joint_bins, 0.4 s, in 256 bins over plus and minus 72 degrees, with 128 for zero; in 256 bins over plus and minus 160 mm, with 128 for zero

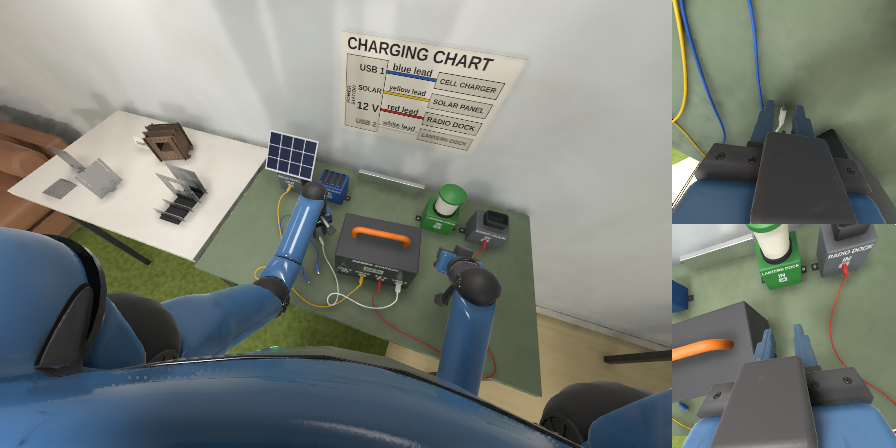R joints 4 -17 139 -2 -79 7, 449 -246 194, 67 -7 -74, -17 -98 -6, 28. L joints -7 19 79 0 -98 41, 549 155 34, 0 0 -100, 55 -84 0, 28. Torso joints 770. Base. Camera 99 12 829, 53 9 -84, 17 -99 0

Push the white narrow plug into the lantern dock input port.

128 128 128 128 128 128 76 128 128 122 128 134 128 76 128 128 128 128
